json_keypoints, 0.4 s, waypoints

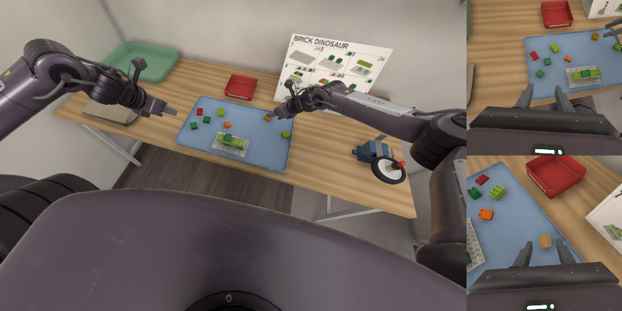R 677 -41 71, 35 52 -78, 83 -56 0, 48. L 455 341 218, 52 -18 -83, -31 -95 1, 44. Camera 118 17 634, 45 11 -89, 24 -97 0
{"right": {"points": [635.4, -103.0, 164.7, 648.7, -22.0, 70.8, 705.2, -60.3, 70.5]}, "left": {"points": [392.2, 361.5, 318.5, 445.2, 310.2, 218.6, 464.6, 370.8, 218.1]}}

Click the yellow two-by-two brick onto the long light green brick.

{"right": {"points": [648.7, -87.5, 155.8, 660.2, -5.4, 62.6, 718.0, -41.8, 62.7]}, "left": {"points": [390.6, 397.9, 310.5, 430.3, 333.1, 212.3, 465.8, 386.0, 212.4]}}
